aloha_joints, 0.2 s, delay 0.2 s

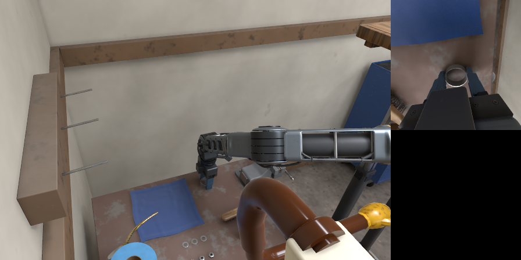R joints 28 82 126 63 80 53 89, 678 -509 17, 0 -1 -100, 1 -100 1, 50. Torso joints 495. Camera 1061 258 928, -31 -74 -60, -93 37 3
[0.485, 1.433, 2.207, 1.107, 1.399, 0.932, 1.553, 0.53, 0.495]

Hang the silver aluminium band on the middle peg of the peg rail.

[0.443, 1.535, 2.202, 1.236, 1.410, 0.956, 1.485, 0.47, 0.495]
